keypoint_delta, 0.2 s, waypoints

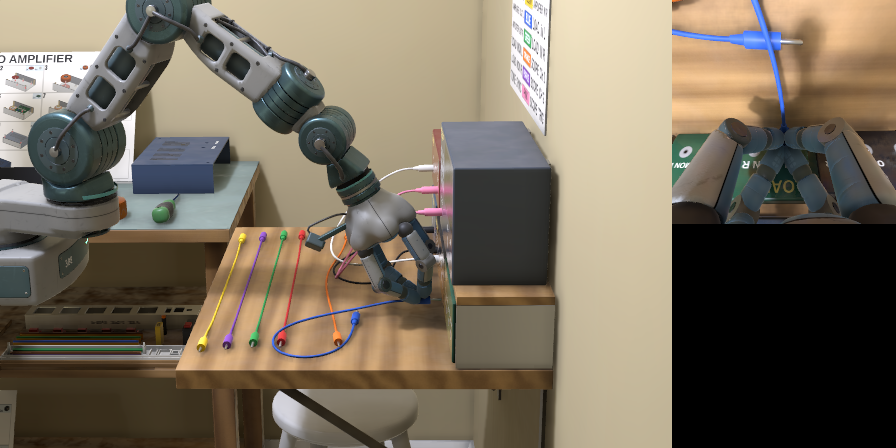R 110 557 1527, 49 87 -4, 67 -34 66, 4, tips 0 -13 155, 14 0 155, 0 10 154, -9 0 154. Base. Camera 604, 0 29 96, 100 2 0

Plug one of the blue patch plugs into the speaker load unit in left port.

R505500499503499502497502496t500509495i486500492m500488493r512500493 B500500500
